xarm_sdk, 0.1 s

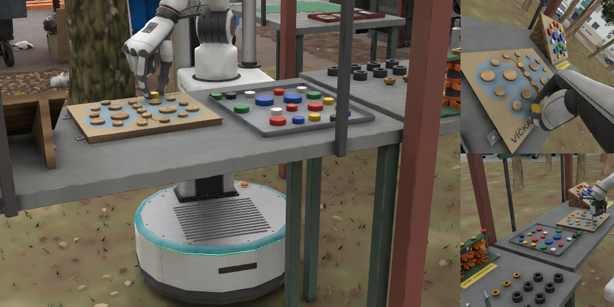R 503 -284 42, 0 0 -100, 54 -84 0, 13, tips 20 43 177, 22 90 178, 9 64 89, -14 61 80, -31 59 72. Camera 2175 -516 483, -90 24 -35, 26 97 -1
arm.set_servo_cartesian([503.3, -284.0, 42.3, -179.8, 0.0, 32.7])
arm.set_gripper_position(82)
arm.move_thumb(19.7, 42.9, 176.8)
arm.move_index(21.6, 90.3, 178.2)
arm.move_middle(9.5, 64.3, 89.2)
arm.move_ring(-14.1, 61.1, 79.7)
arm.move_little(-31.1, 59.2, 72.3)

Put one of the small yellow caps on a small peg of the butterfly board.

arm.set_servo_cartesian([503.6, -284.3, 41.3, -179.9, 0.0, 32.7])
arm.set_gripper_position(91)
arm.move_thumb(20.2, 41.5, 176.6)
arm.move_index(21.7, 91.7, 178.1)
arm.move_middle(9.4, 63.5, 90.0)
arm.move_ring(-14.5, 60.7, 79.8)
arm.move_little(-30.5, 58.9, 72.8)
